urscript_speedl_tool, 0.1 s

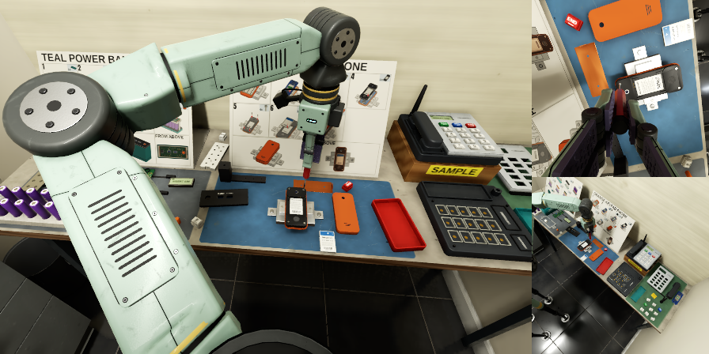R 96 376 434, 0 100 1, -36 1 -93, 12. Base. Head 4 45. Camera 1320, 0 71 70, 100 0 0

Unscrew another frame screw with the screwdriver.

speedl(in_tool([0.000, 0.000, 0.000, 0.00, -0.01, 0.30]), a=5)
rq_move(255)
set_base([0.000, 0.000, 0.00])
set_head([0.00, 0.00])
